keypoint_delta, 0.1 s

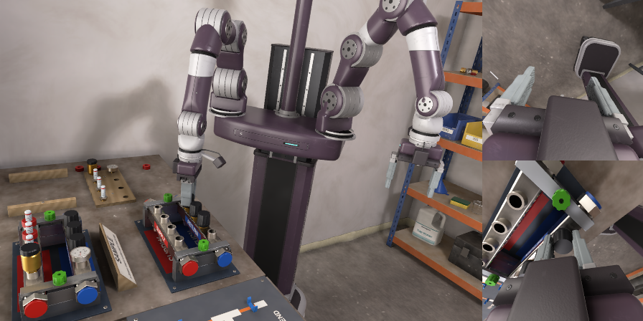R -104 501 949, 0 100 0, 12 0 99, 35. L 483 374 879, 0 100 0, -94 0 35, 94. Base. Camera 600, 4 36 93, 100 -10 0

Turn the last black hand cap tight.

R498500501493500507508500493 L499500500 B500500500
